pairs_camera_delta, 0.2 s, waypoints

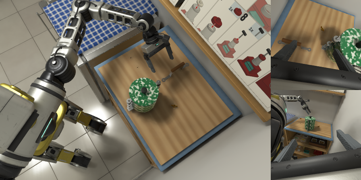R -359 397 650, 72 -60 35, 68 48 -56, 110. L 125 -125 958, 41 74 53, -79 58 -20, 100. Base. Camera 1055, 0 -32 -95

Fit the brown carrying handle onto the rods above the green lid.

R: position x=+0 y=+0 z=+0 | L: position x=+28 y=-28 z=+31 rotation rx=-2.7 ry=+3.1 rz=+0.5 | base forward=+0 left=+0 turn_left=+0.0
